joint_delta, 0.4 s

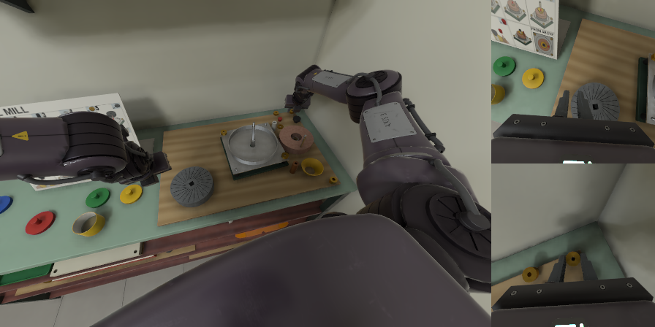R joints 90 45 -124 40 -40 8 -52, 683 -574 892, 43 -25 -87, -50 -87 0, 28. L joints 130 25 -128 124 -57 -10 3, 487 99 1015, 50 0 -86, 0 -100 0, 15. Torso joints 742. Base. Head -25 54. Camera 122 -33 1443, 52 -25 -82, -43 -90 0

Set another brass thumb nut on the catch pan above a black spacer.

R506503500506496498499472 B500500500
